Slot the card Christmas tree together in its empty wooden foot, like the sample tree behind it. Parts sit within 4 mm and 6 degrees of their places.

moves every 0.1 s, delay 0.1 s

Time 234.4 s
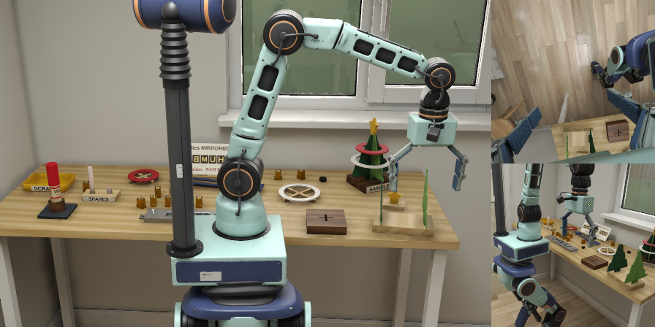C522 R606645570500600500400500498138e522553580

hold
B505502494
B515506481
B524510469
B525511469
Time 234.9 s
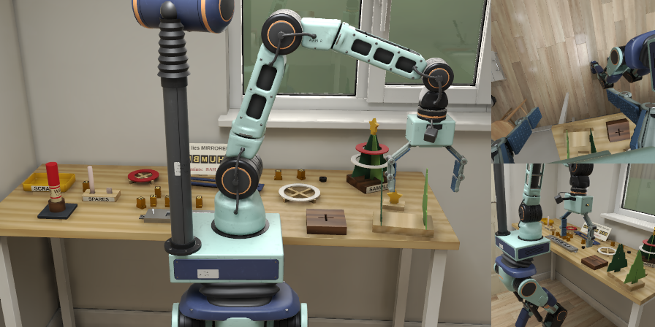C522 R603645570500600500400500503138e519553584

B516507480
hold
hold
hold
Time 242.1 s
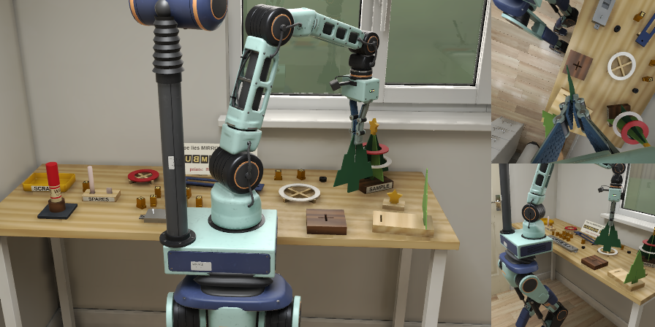C522 R578643660501600501452500588002e512553605

R477504500500518501500
R478508501500518501500
R479511501499518500500
R480513500500518500500
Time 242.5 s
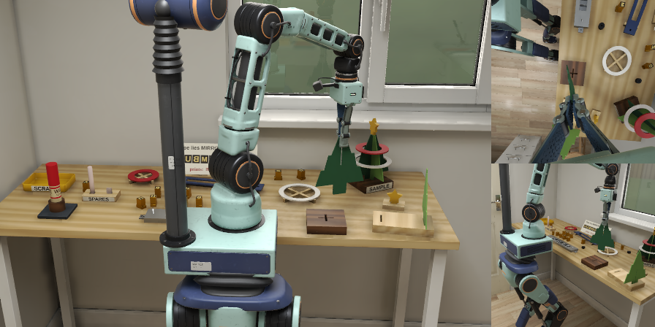C522 R568646661500600500478500597002e506551603

R483517500500518500500
R486522500500517500500
R490525500500514501500
R494524500500509501500
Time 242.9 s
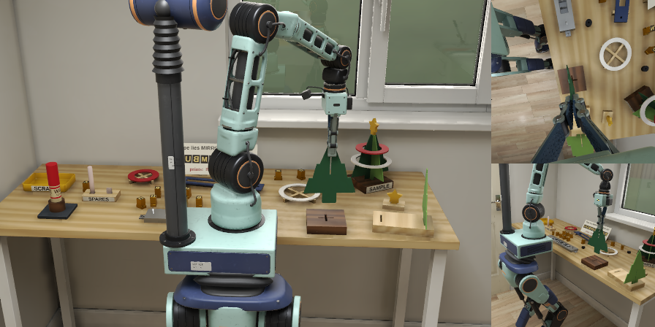C522 R562656661500600500503500600002e505551603

R497520500500504500500
R499514500
R500508500
R500504500
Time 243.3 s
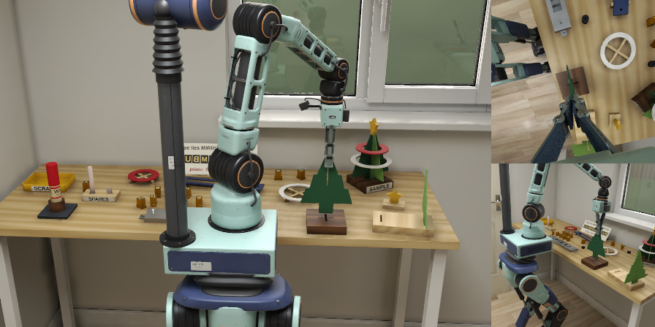C522 R561662661500600500507500600002e507552605

R500501500
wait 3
R500500500
R501502501
R501504501
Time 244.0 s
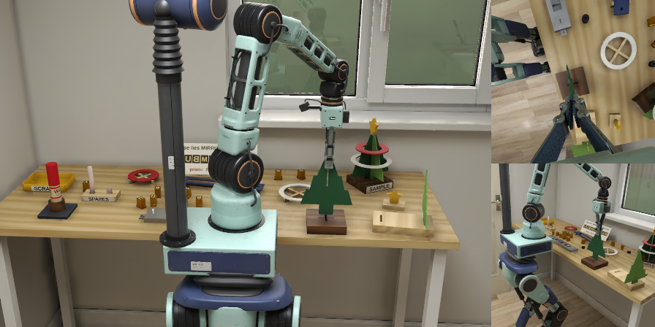C522 R561663661500600500506500600002e507552605

R501504500
R500505500
R500505500
R500506500
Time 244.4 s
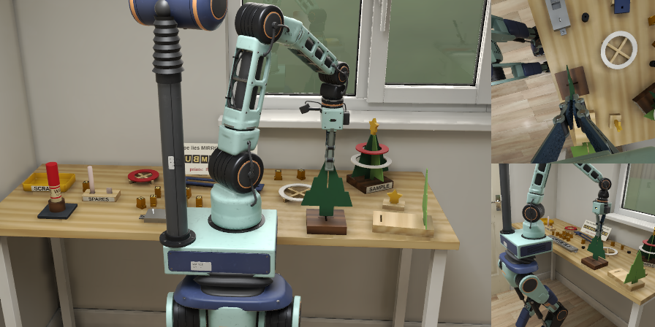C522 R561665661500600500506500600002e508552606

R500506500
R500506500
R500505500
R500505500
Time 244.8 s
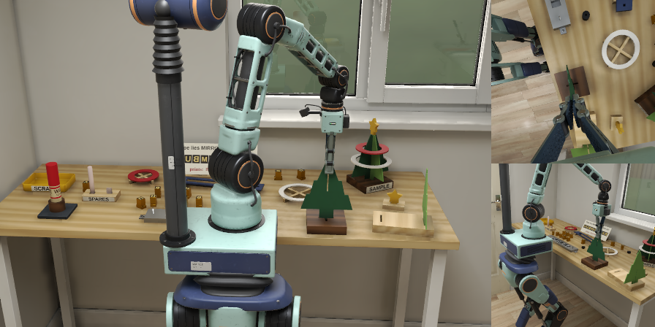C522 R561667661500600500506500600002e509552607

R500505500
R500505500
R500505500
R500504500
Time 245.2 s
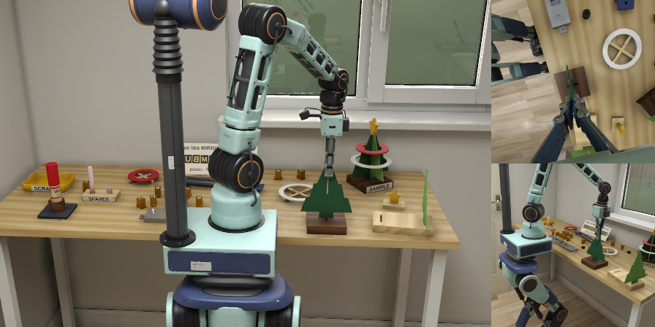C522 R561670661500600500506500600002e510553608

hold
R500500500
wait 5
R500500500500500500511
hold
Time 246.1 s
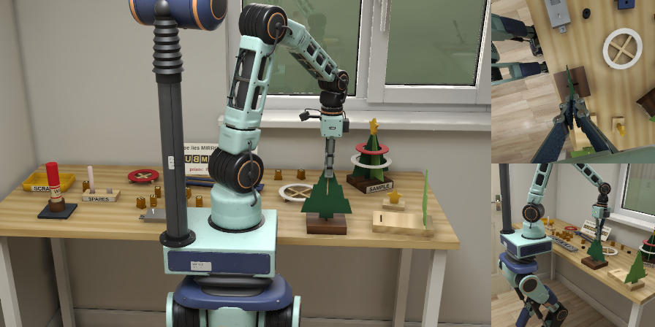C522 R561670661500600500506500600002e510553608

hold
hold
hold
hold
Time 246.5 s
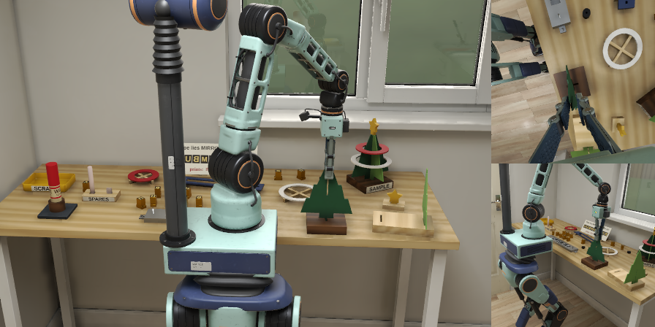C522 R561670661500600500506500600017e510553608

hold
R500489500
R501476500500500500516
R505464500500498500500
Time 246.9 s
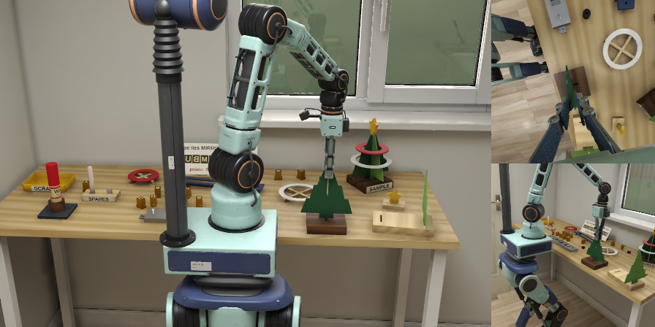C522 R561667661500600500506500600017e508552606

R511457500499495500500
R520462499499489500500
R527470499500483500500
R531479499500481501500
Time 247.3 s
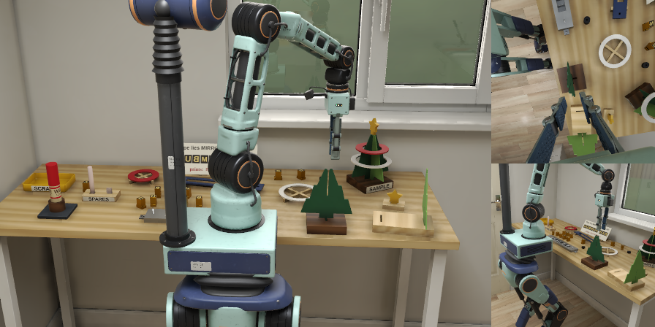C522 R568650660501600499494501600033e508552604

R532483499500481500500
R534486499500481500500
R534488498500481500500
R535491499500481500500
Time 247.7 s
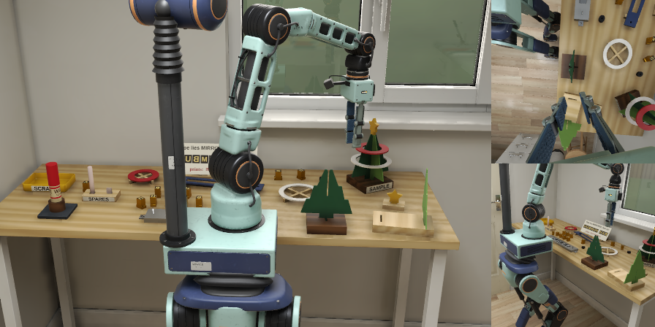C522 R582642660500600500466500594033e516554608

R535493499500481499500
R535495499500482499500
R536496498500481499500
R537497499500481500500
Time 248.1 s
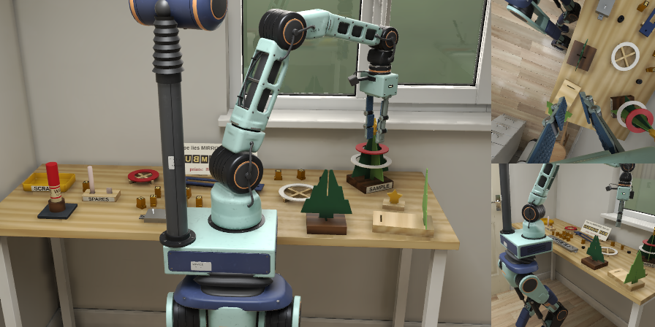C522 R597639659500600500440500580033e526559612

R535499499500481500500
R536501499500481499500
R535503499500481499500
R535506498500482500500
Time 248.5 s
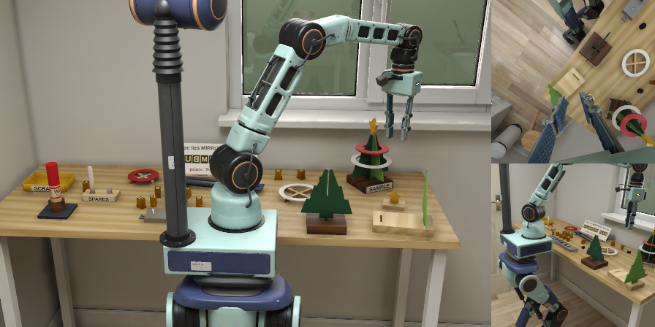C522 R613639659500600500420500560033e539566615

R535508498500482500500
R535512499501481499500
R532516500501482499500
R527522499500485499500
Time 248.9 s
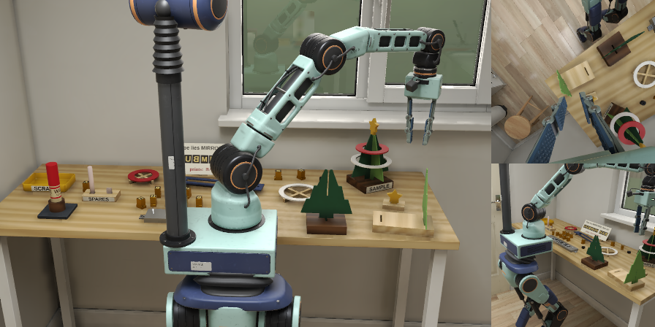C522 R629643658500600500406500535033e552577618

R522527499500489499500
R513523499500494499500
R506517500
R501511501500499500500
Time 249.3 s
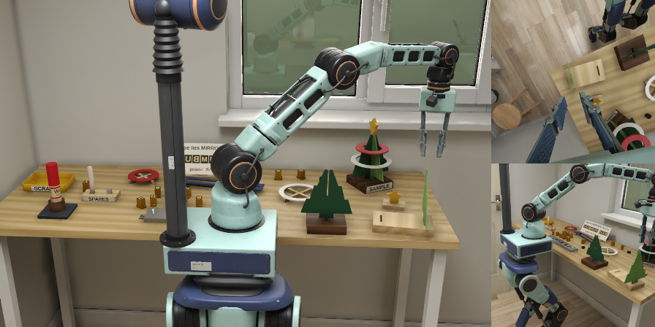C522 R637653658500600500402500521033e558583619

R500507500e502501496
hold
hold
hold
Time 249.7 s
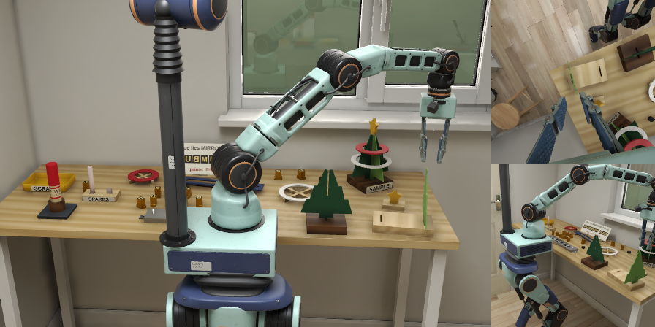C522 R637655658500600500402500520033e559583618

hold
R500506500
R499513500501500500500
R499518500
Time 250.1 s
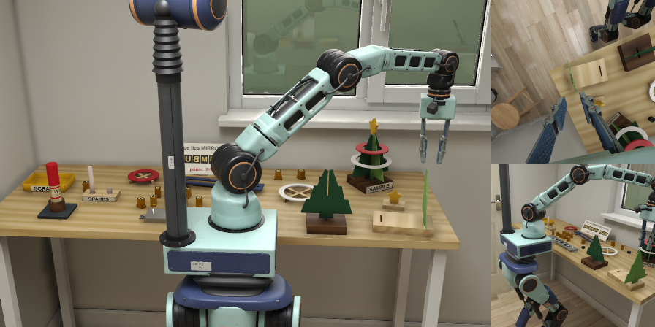C522 R637658658500600500402500520033e559583617

R500518500
R500520501
R500521500
R500518500
